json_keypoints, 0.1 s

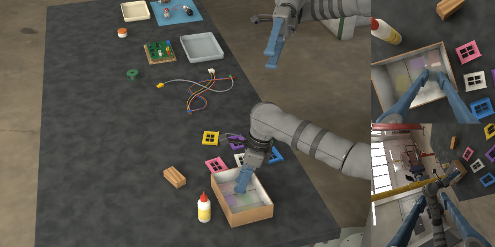R 511 -16 1167, 46 81 -35, -22 -28 -93, 40. L 638 181 875, 23 -8 -97, -32 -95 0, 23. Camera 888 1160 1852, -8 -80 -60, -99 14 -5
{"right": {"points": [455.3, -113.6, 1209.4, 517.2, -7.6, 1194.7, 504.2, -24.5, 1139.1]}, "left": {"points": [610.2, 190.7, 991.6, 631.1, 160.8, 875.3, 644.8, 201.4, 875.2]}}

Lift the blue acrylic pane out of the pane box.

{"right": {"points": [455.5, -113.7, 1209.2, 517.5, -7.7, 1194.6, 504.5, -24.5, 1139.0]}, "left": {"points": [608.8, 188.6, 990.6, 635.2, 163.5, 874.3, 640.6, 206.1, 874.2]}}
